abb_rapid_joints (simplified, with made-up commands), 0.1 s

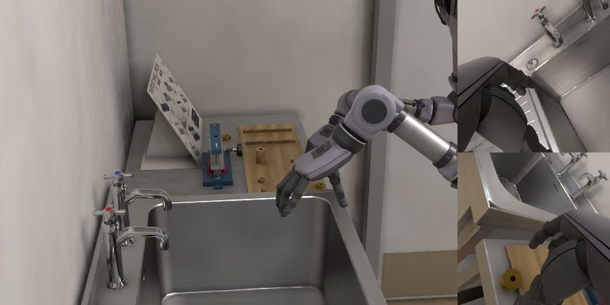R joints -16 5 118 32 -64 -50, 394 -209 55, 22 1 -97, 68 72 16, 54, tips 15 -2 126, 24 90 126, 5 43 74, -11 40 66, -27 38 59. L joints 17 41 115 38 -89 16, 520 425 293, 0 0 -100, -100 0 0, 96, tips 15 12 123, 26 -105 124, 5 -106 125, -16 -106 122, -40 -102 103. Torso joints 588. Base. Camera 715 1608 923, -3 -92 -40, -100 4 -3
T_ROB_R: MoveAbsJ [-16.0,4.8,118.5,32.3,-63.8,-50.2], v10, fine, tool0;
T_ROB_R: g_MoveTo 53.6;
T_ROB_R: Set_thumb [14.9,-2.0,125.8];
T_ROB_R: Set_index [24.4,89.8,125.7];
T_ROB_R: Set_middle [5.0,43.3,74.2];
T_ROB_R: Set_ring [-11.3,39.8,65.9];
T_ROB_R: Set_little [-27.1,37.9,59.3];
T_ROB_L: MoveAbsJ [16.6,40.5,115.1,37.5,-89.2,16.0], v10, fine, tool0;
T_ROB_L: g_MoveTo 96.0;
T_ROB_L: Set_thumb [15.0,12.0,123.1];
T_ROB_L: Set_index [25.9,-105.4,124.4];
T_ROB_L: Set_middle [5.0,-106.2,125.3];
T_ROB_L: Set_ring [-16.1,-106.3,121.7];
T_ROB_L: Set_little [-39.7,-102.0,103.2];
Set_torso [588.0];
Set_base [0.0,0.0,0.0];

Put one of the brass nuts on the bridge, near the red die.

T_ROB_R: MoveAbsJ [-15.6,4.5,116.7,32.5,-63.0,-51.0], v80, fine, tool0;
T_ROB_R: g_MoveTo 43.6;
T_ROB_R: Set_thumb [14.9,4.2,124.3];
T_ROB_R: Set_index [23.4,79.9,125.7];
T_ROB_R: Set_middle [5.0,43.3,74.1];
T_ROB_R: Set_ring [-11.4,39.7,65.9];
T_ROB_R: Set_little [-27.4,37.9,59.4];
